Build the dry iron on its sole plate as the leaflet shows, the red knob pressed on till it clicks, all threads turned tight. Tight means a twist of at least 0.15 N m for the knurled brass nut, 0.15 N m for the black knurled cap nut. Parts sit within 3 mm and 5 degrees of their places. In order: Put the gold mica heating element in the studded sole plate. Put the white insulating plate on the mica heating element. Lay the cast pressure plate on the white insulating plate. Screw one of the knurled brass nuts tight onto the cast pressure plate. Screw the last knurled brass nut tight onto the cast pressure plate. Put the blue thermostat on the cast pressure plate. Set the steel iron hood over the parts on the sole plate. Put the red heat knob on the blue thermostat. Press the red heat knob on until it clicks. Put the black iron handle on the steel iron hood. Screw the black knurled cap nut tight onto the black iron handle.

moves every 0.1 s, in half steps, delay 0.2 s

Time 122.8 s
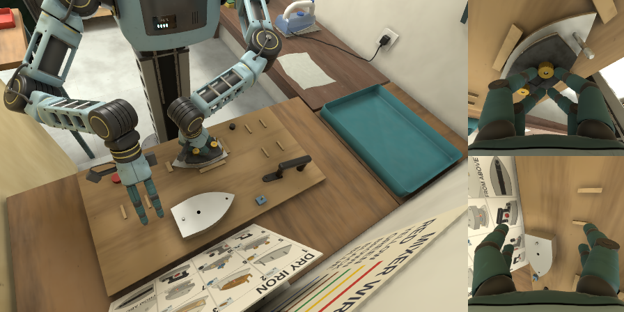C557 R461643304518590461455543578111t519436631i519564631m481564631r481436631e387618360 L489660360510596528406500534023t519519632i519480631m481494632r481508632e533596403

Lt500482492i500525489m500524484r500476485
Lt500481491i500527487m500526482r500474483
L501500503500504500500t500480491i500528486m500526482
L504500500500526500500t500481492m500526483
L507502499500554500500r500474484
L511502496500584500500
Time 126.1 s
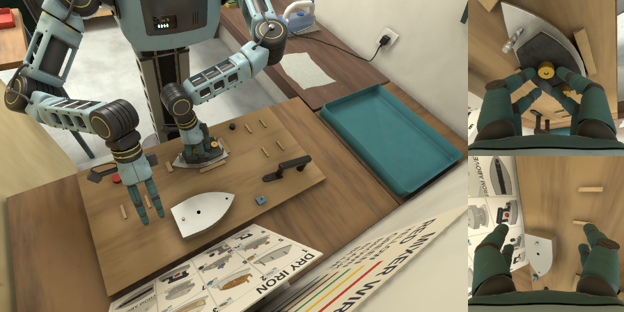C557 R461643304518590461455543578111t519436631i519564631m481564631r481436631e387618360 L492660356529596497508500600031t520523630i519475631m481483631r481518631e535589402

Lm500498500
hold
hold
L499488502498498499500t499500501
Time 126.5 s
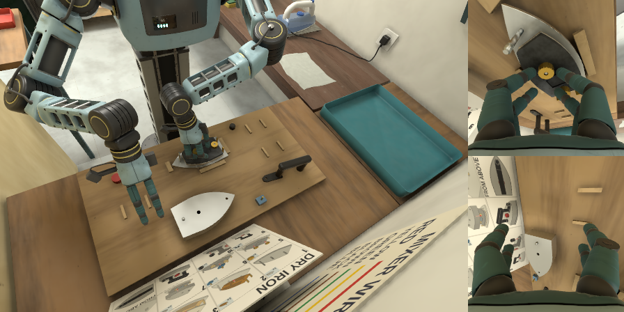C557 R461643304518590461455543578111t519436631i519564631m481564631r481436631e387618360 L492660356529596497508500600028t519522630i519478631m481478631r481522631e535589402

L502470501496494503500
L508460497485478508500t500506500i500494500m500494500r500506500
L521462490471454517500e549496518
L530472484458428526500e564508528
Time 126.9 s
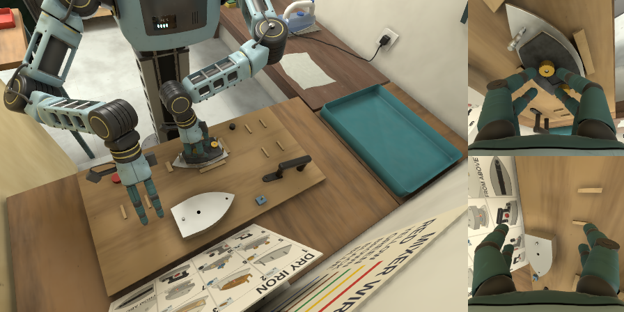C557 R461643304518590461455543578111t519436631i519564631m481564631r481436631e387618360 L492658356529596497506501600028t518523631i519478631m481478631r481522631e536588402

L537482480453412532500
L540488478452404538500
L538490477455402540500
L538492477460400545500
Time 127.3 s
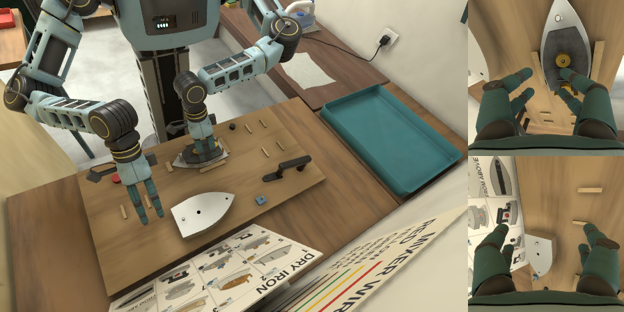C557 R461643304518590461455543578111t519436631i519564631m481564631r481436631e387618360 L497653352518597484465522591040t519528631i519472631m481472631r481528631e545588406

L538492477464398545500
L539494475470398547500
L539494475473398549500
L540496473478398549500
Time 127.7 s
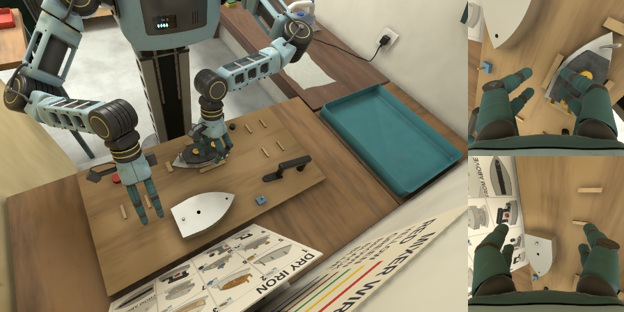C557 R461643304518590461455543578111t519436631i519564631m481564631r481436631e387618360 L503652347506594467412521542040t519528631i519472631m481472631r481528631e557594415

L539496475479398550500
L539498475484398550500
L539498475486398551500
L540498473490398551500
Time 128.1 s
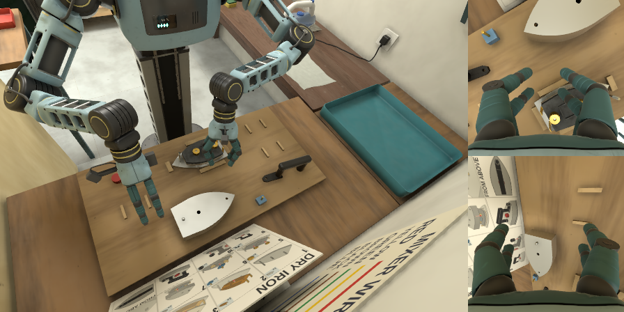C557 R461643304518590461455543578111t519436631i519564631m481564631r481436631e387618360 L510651342501591459402494483040t519528631i519472631m481472631r481528631e561600421

L540498473493398550500
L538498472494398548500e487536509
L538500474495398547500
L536500473496398545500
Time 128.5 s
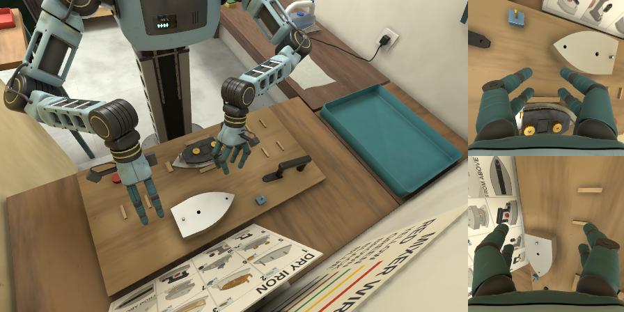C557 R461643304518590461455543578111t519436631i519564631m481564631r481436631e387618360 L516651338500589455428469438040t519528631i519472631m481472631r481528631e561604424

L538500472497398546500
L538500472498398544500
L538500472496398543500
L538500472497398541500
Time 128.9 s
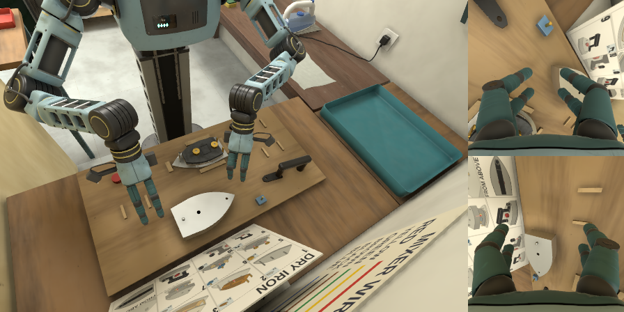C557 R461643304518590461455543578111t519436631i519564631m481564631r481436631e387618360 L523651332503589455493455411040t519528631i519472631m481472631r481528631e557610424

L537502471496396540500
L536502473496396538500
L536504473495396538500
L538504474494396535500e470496476
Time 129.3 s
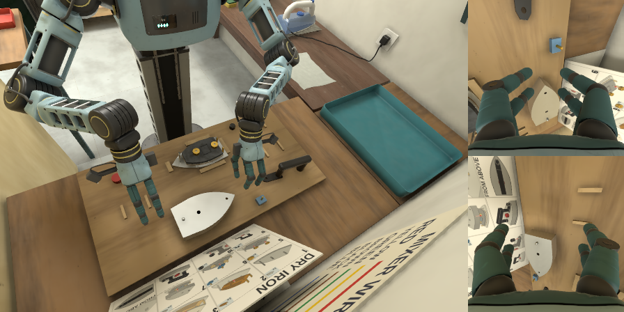C557 R461643304518590461455543578111t519436631i519564631m481564631r481436631e387618360 L530651326508590457554460426040t519528631i519472631m481472631r481528631e552612421

L538504472492396534500e475488474
L538504472490396533500e481476470
L536506473487394534500e483472471
L536508473484396532500e484472474
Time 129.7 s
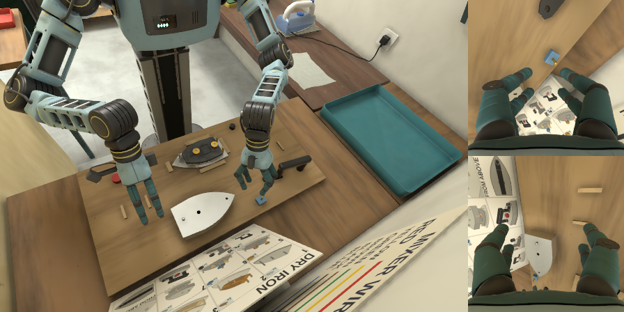C557 R461643304518590461455543578111t519436631i519564631m481564631r481436631e387618360 L535652322514591461590472467040t519528631i519472631m481472631r481528631e548612418

L535510475482400531500e484470474
L533514479482412527500e482478478
L526514484485430521500
L518514491488454514500
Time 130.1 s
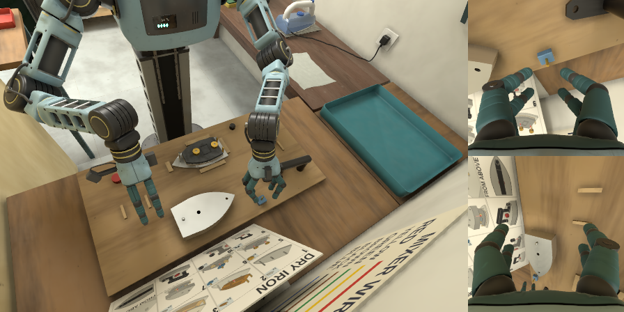C557 R461643304518590461455543578111t519436631i519564631m481564631r481436631e387618360 L541654317519591463596490526040t519528631i519472631m481472631r481528631e546607413

L509508496494476508500
hold
hold
hold
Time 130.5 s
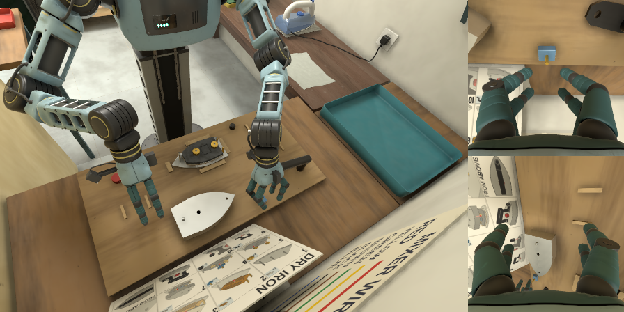C557 R461643304518590461455543578111t519436631i519564631m481564631r481436631e387618360 L544657315521591464586500551040t519528631i519472631m481472631r481528631e543606411

L500504504
L502512505
L502522505
L502530505
L502534505e496500498
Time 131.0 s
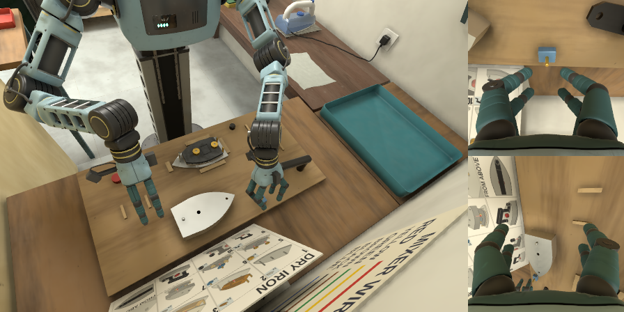C557 R461643304518590461455543578111t519436631i519564631m481564631r481436631e387618360 L544658315521591463586500551040t519528631i519472631m481472631r481528631e543606411

L502536505e497498496
L501530503
L501524503
hold
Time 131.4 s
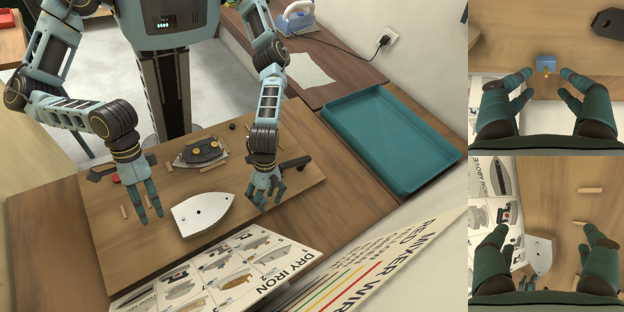C557 R461643304518590461455543578111t519436631i519564631m481564631r481436631e387618360 L544664315521591463586500551040t519528631i519472631m481472631r481528631e543607411

L500504504
hold
Lt500495500i500506500m500506500r500494500
Lt500499500i500502500m500502500r500498500
Lt500495499i500508498m500508498r500492498
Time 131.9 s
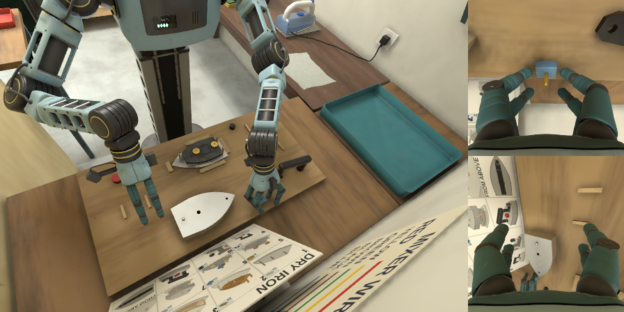C557 R461643304518590461455543578111t519436631i519564631m481564631r481436631e387618360 L544666315521591463586500551040t519528631i519472631m481472631r481528631e542607411

Lt500496500i500504500m500505500r500495500
hold
Lt500497501i500503501m500503501r500497501
Lt500499500i500501500m500501500r500499500
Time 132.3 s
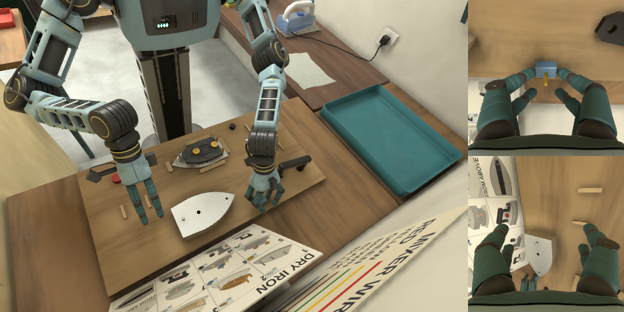C557 R461643304518590461455543578111t519436631i519564631m481564631r481436631e387618360 L544666315521591463586500551029t519524630i519478630m481478630r481522630e542607411

Lt500495499i500509498m500508498r500492498
Lt500490496i500516494m500514494r500486494
Lt500488496i500519493m500517493r500483493
Lm500512495r500488495
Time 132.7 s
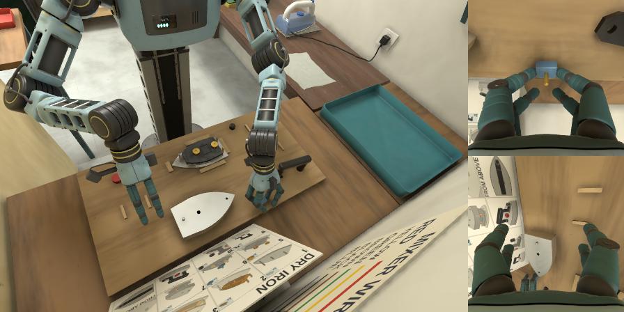C557 R461643304518590461455543578111t519436631i519564631m481564631r481436631e387618360 L544666315521591464586500551026t519522631i519479631m481484630r481517630e542607411

L500492504t500487496i500520492m500508497r500492497
L500486504
L501474503m500505498r500495498
L501468503
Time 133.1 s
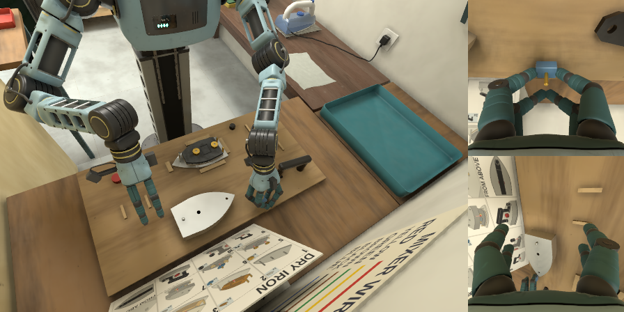C557 R461643304518590461455543578111t519436631i519564631m481564631r481436631e387618360 L544666315521591464586500551024t519521630i519480631m481494626r481506626e542607411

L501472503
hold
hold
hold
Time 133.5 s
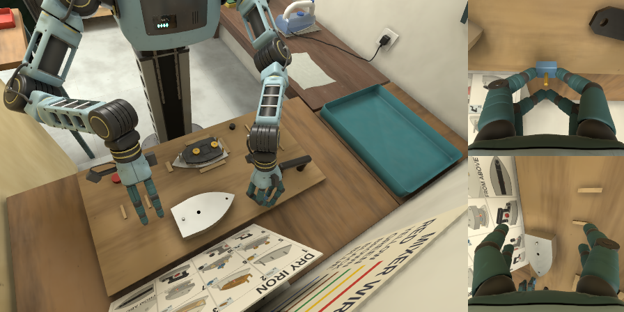C557 R461643304518590461455543578111t519436631i519564631m481564631r481436631e387618360 L544661315521591463586500551024t519521630i519480631m481494626r481506626e544606412

hold
L489488513503510499500
L477478524505522498500
L453472544511540501500
L435474559515558501500
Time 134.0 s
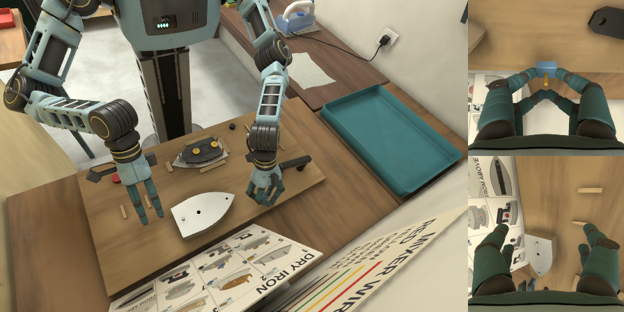C557 R461643304518590461455543578111t519436631i519564631m481564631r481436631e387618360 L544660316521591464587500549024t519521630i519480631m481494626r481506626e544606412

L420476572516572504500
L411480579516582504500
L410482582513586504500
L407484583511588505500
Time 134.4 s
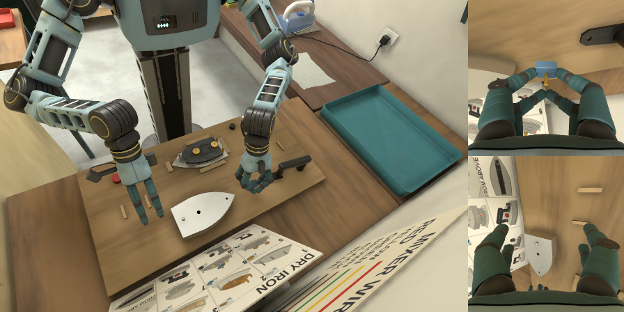C557 R461643304518590461455543578111t519436631i519564631m481564631r481436631e387618360 L530656327506594466599497512024t519521630i519480631m481494626r481506626e552608418

L407486583507588508500
L407488583503588508500
L407488583497586510500
L407490583495586511500
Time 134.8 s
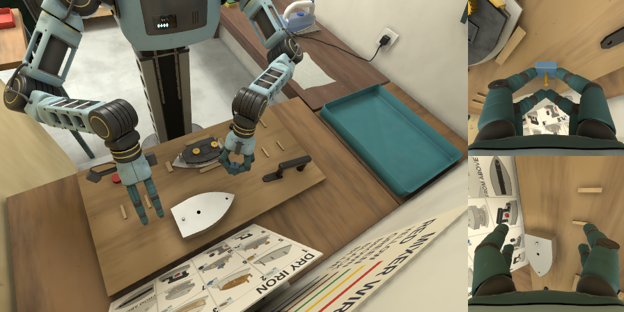C557 R461643304518590461455543578111t519436631i519564631m481564631r481436631e387618360 L515653340488595472593501462024t519521630i519480631m481494626r481506626e557610423

L409494580491582513500
L417498572489576513500
L432506560489562513500
L451512545491546509500
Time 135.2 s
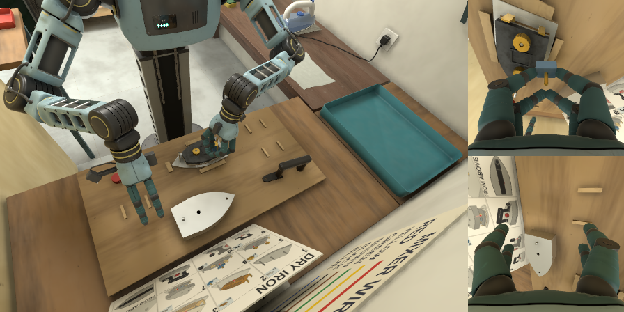C557 R461643304518590461455543578111t519436631i519564631m481564631r481436631e387618360 L501652352472593476569502428024t519521630i519480631m481494626r481506626e559612427

L470510528495528506500
hold
hold
hold
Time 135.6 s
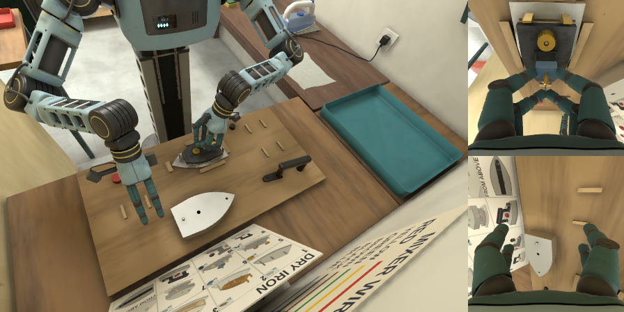C557 R461643304518590461455543578111t519436631i519564631m481564631r481436631e387618360 L492654359462590480548501412024t519521630i519480631m481494626r481506626e560614430

L501500503
hold
L501506503
L500518500
L500526500501498498500
L500522500
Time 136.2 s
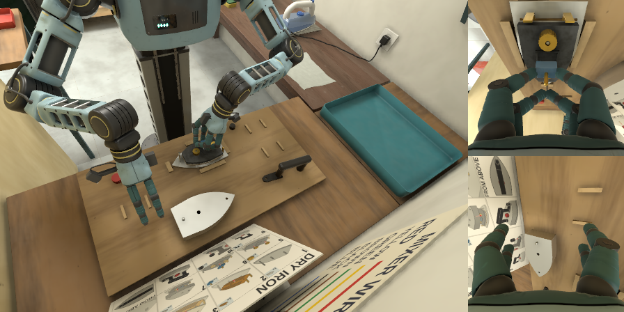C557 R461643304518590461455543578111t519436631i519564631m481564631r481436631e387618360 L492654359462590481547501412024t519521630i519480631m481494626r481506626e559615430

L499514502
L501510503
L501510503
L501508503
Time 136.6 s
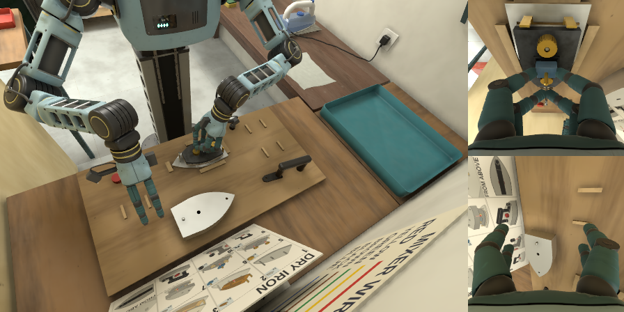C557 R461643304518590461455543578111t519436631i519564631m481564631r481436631e387618360 L492658359462591481548502412024t519521630i519480631m481494626r481506626e559616430

L501506503
hold
hold
R520504501505500503500 Lt500494499i500511497m500503499r500497499
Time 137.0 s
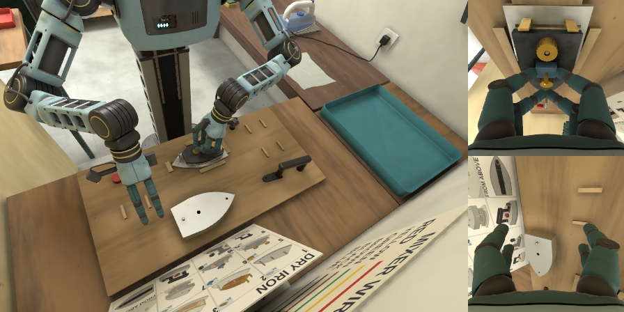C557 R461643304518590461455543578111t519436631i519564631m481564631r481436631e387618360 L492659359463591481548501412024t519521630i519480630m481494626r481506626e559616431

R540508500513500506500 Lt500499500i500499500m500501500r500501500
R573514501521500508500 Lt500502500i500498500m500498500r500502500
R597520499528500512500e614486459 Lt500504500i500496500m500496500r500504500
R612528500533500514500e635474458 L499500502t500507500i500494500m500487502r500512502
R617530498535500515500 L499494502t500507500i500494500m500485503r500514503
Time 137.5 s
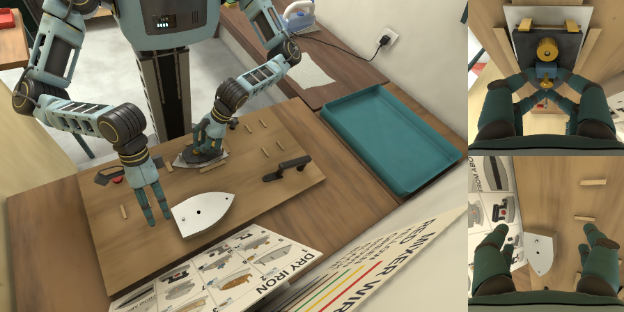C557 R468645304515594468454535581111t519436631i519564631m481564631r481436631e399618356 L492660359463591481548501412028t519522631i519478631m481493627r481508626e559616431

R606532499537500516500 L499474502t500504500i500497500m500486503r500514503
R589530502532500516500 L503454504496504498500t500500501m500490503r500510503
R565530504527500513500 L518448504482524482500t500498500m500494502
R543528504517500511500 L536454504467546463500t500498500m500496501
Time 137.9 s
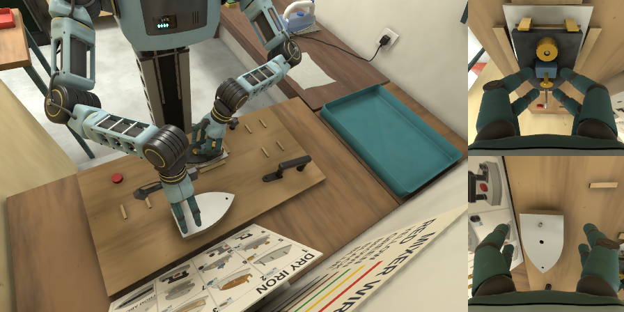C557 R485650304507599486452516586111t519436631i519564631m481564631r481436631e418613351 L492659359463591481548501412040t519529631i519473631m481480629r481520629e559616430

R523520503511500505500 L552466504455568446500r500502501
L562474502453580437500
R501502503 L566478502460588433500r500501500
L571482502467592432500
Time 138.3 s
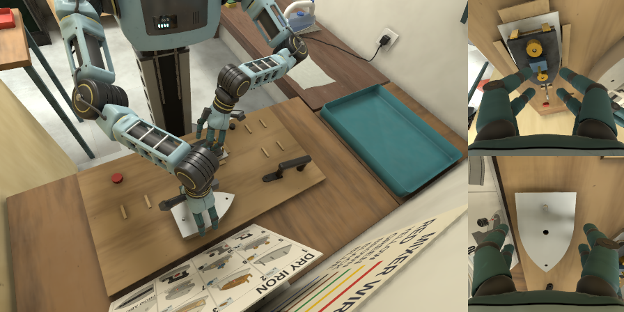C557 R494655304500600500451500587111t519436631i519564631m481564631r481436631e434607352 L497651359473593474527481406038t519527631i519473631m481474631r481526631e563610430

L572482503473594433500
L572484503481596435500
L574484504487596437500
L575486502493598438500
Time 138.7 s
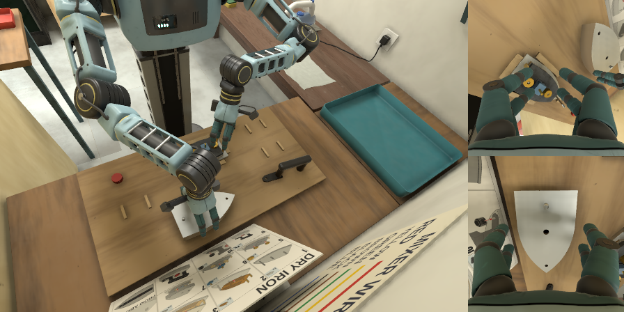C557 R494656304500600501451499587111t519436631i519564631m481564631r481436631e434606352 L511648359494592461458462417038t519527631i519473631m481473631r481527631e571600433

L575486502498600441500
L576486500503600441500
L576486500508600444500
L576488500509600446500
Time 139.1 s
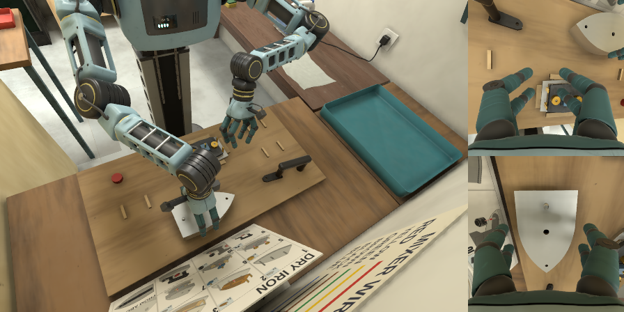C557 R494656304500600501451500587111t519436631i519564631m481564631r481436631e434607352 L522645359502590457415479452038t519527631i519473631m481473631r481527631e575594437

L576490500511602447500
L576490500513602448500
L578490501513602448500
L575492502513600448500
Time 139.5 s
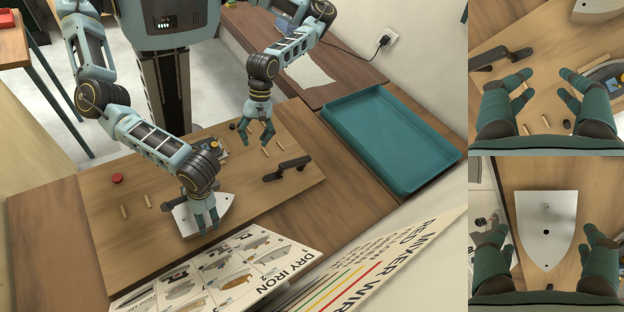C557 R494656304500600501451500587111t519436631i519564631m481564631r481436631e434607352 L536644358506591459401510508038t519527631i519473631m481473631r481527631e578587442

L573494501511598447500e508472520
L569498501510592449500
L555504501509576455500
L542508501506556465500
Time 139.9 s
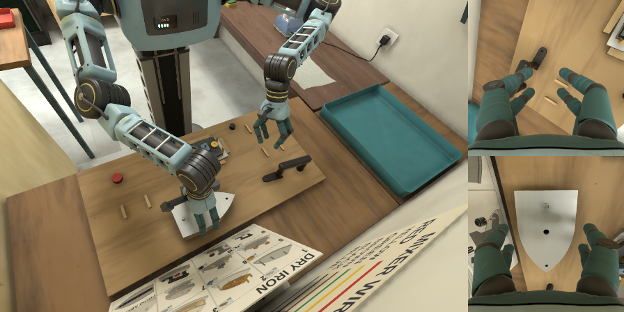C557 R494656304500600501451500587111t519436631i519564631m481564631r481436631e434606352 L549642358510591460429535561038t519527631i519473631m481473631r481527631e581582446

L523508503504534478500
hold
hold
hold
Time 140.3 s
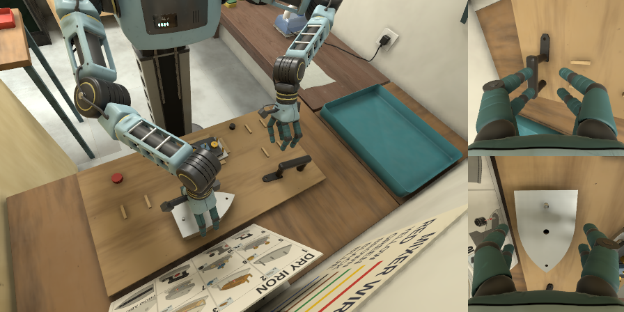C557 R494656304500600500451500587111t519436631i519564631m481564631r481436631e434606352 L557644358515590459465544583038t519527631i519473631m481473631r481527631e581580449

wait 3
L496498500
R496498503
L496498500
hold
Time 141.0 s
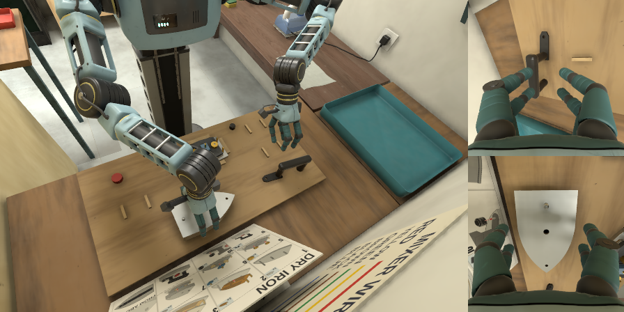C557 R494656304500600500451500587111t519436631i519564631m481564631r481436631e434606352 L558644358516590459468544584038t519527631i519473631m481473631r481527631e581580449

hold
hold
R497506501
R497516501
R496528503497500501500
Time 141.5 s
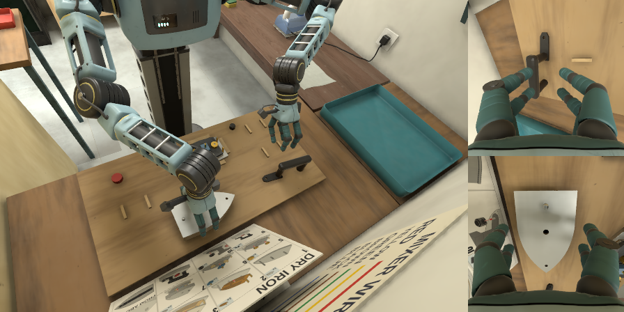C557 R494656304500600500451500587111t519436631i519564631m481564631r481436631e434606352 L557644358516590459468544584038t519527631i519473631m481473631r481527631e581580448

R496534503
R496532503
R499526502
R499516502
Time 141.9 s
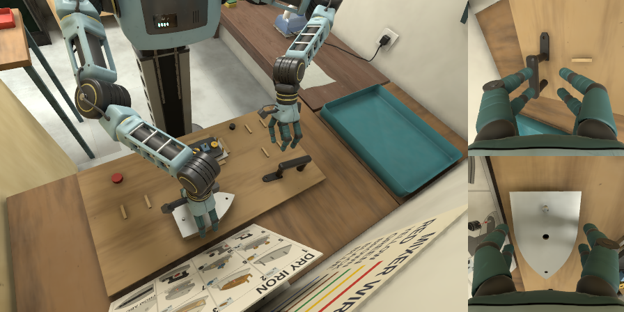C557 R494661304499600500451500587111t519436631i519564631m481564631r481436631e434608353 L557644358516590459468544584038t519527631i519473631m481473631r481527631e581580448

hold
hold
Rt500505500i500495500m500495500r500505500
hold
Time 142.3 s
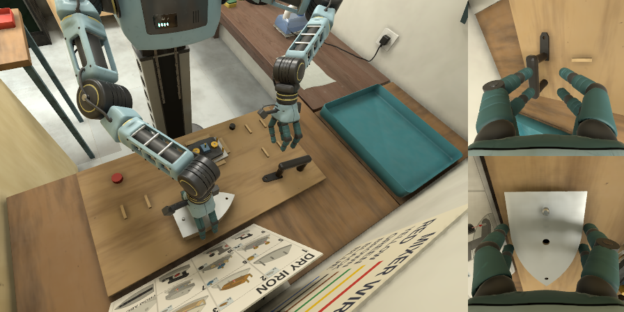C557 R494663304499600499451500587111t519436631i519564631m481564631r481436631e434608353 L557644358516590459468544584038t519527631i519473631m481473631r481527631e581580448

Rt500505500i500495500m500495500r500505500
Rt500505500i500495500m500495500r500504500
Rt500505500i500495500m500495500r500504500
Rt499500500i500498500m500495500r500504500
Rt500501500m500498500r500501500
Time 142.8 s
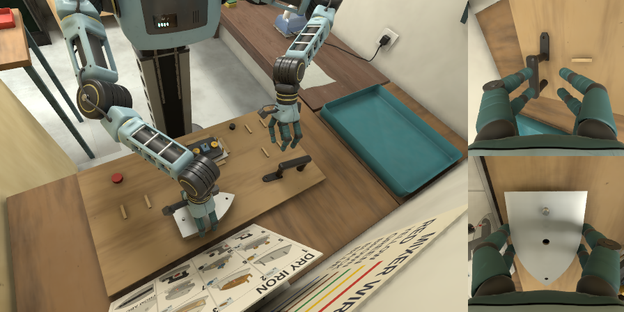C557 R494663304500600499451500587098t519443631i519557631m481557631r481443631e434608353 L557644358516590459468544584038t519527631i519473631m481473631r481527631e581580448

Rt500513502i500481503m500482503r500517503
Rt500525502i500464501m500465501r500535501
Rt500533500i500452496m500453496r500547496
hold
R496490503m500454495
R496482503i500452495m500453495
R497468501
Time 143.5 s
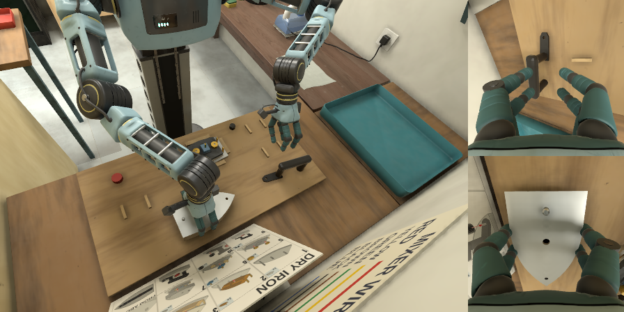C557 R494663304500600499451500587093t519446631i519555632m481554632r481446632e434608353 L557644358516590459468544584038t519527631i519473631m481473631r481527631e581580448

R499458502
R499464502
R498478504
hold
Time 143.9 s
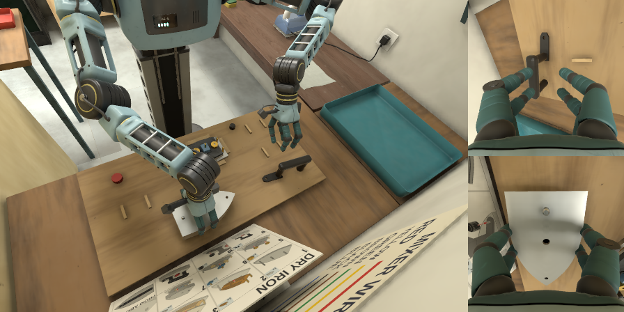C557 R494659304500600499451500587093t519446631i519555632m481554632r481446632e434607352 L557644358516590459468544584038t519527631i519473631m481473631r481527631e581580448

hold
hold
R496478507500492500500
R497460514500478500500e496498496
R496448530500454500500e487502494
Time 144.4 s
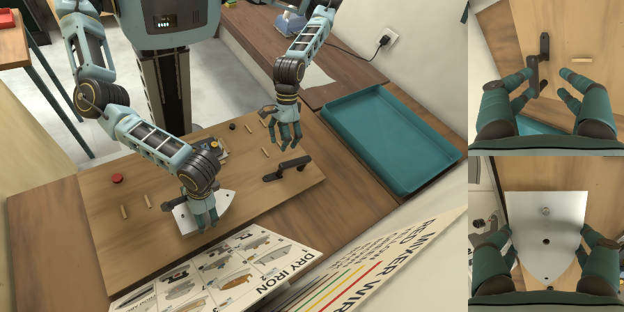C557 R494657304499600499451500587093t519446631i519555632m481554632r481446632e433607352 L557644358516590459468544584038t519527631i519473631m481473631r481527631e581580448

R496450545502430501500
R495458555502412501500
R495466560502404501500e466492487
R494474562502400501500e466492487
